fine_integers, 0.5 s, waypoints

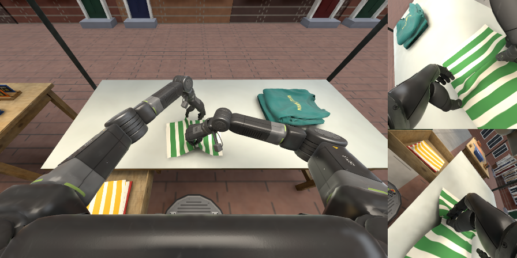R 390 0 880, 14 0 -99, 0 100 0, 0, tips 15 36 125, 22 51 126, 4 51 127, -12 47 122, -28 49 109. L 563 2 877, 3 27 -96, -1 96 27, 56, tips 15 -11 125, 21 -83 126, 4 -83 125, -12 -82 122, -28 -85 109. Base. Head 0 54. Camera 68 -1 1446, 58 0 -81, 0 -100 0
38976,11,87952,-8,30036,57,0,1508,3623,12511,2199,5090,12587,426,5142,12661,-1249,4722,12168,-2762,4854,10929,56322,243,87745,-99,30799,4298,5646,1478,-1119,12465,2121,-8266,12584,356,-8263,12530,-1219,-8229,12198,-2750,-8495,10898,0,0,0,10,9418

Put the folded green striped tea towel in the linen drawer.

39036,-30,87918,-13,29676,-54,0,1870,7111,10853,1879,3049,11603,495,4120,12141,-1238,4659,12141,-2754,4850,10929,55960,209,87608,24,30838,5927,5654,1479,-1128,12470,2125,-8249,12584,341,-8336,12538,-1215,-8248,12199,-2798,-8517,10884,7,1,0,-8,9413
